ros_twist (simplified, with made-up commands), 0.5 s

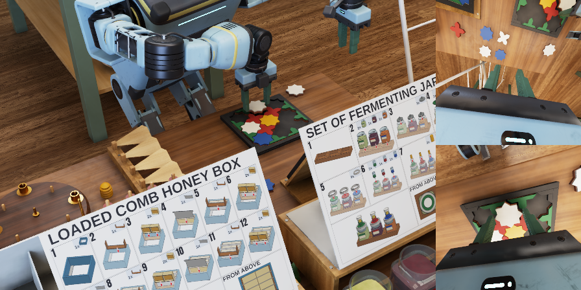R 383 21 44, 0 -1 -100, 15 99 -1, 59. L 563 193 240, 1 1 -100, -99 13 0, 34. Base. Camera 1609 -983 1132, -65 45 -62, 61 79 -6

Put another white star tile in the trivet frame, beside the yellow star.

right_twist: {linear: {x: 0.003, y: 0.005, z: -0.007}, angular: {x: 0.00, y: 0.00, z: 0.00}}
right_gripper: {position: 0.056}
left_twist: {linear: {x: 0.000, y: 0.000, z: 0.000}, angular: {x: 0.00, y: 0.00, z: 0.00}}
left_gripper: {position: 0.034}
cmd_vel: {linear: {x: 0.000, y: 0.000}, angular: {z: 0.000}}
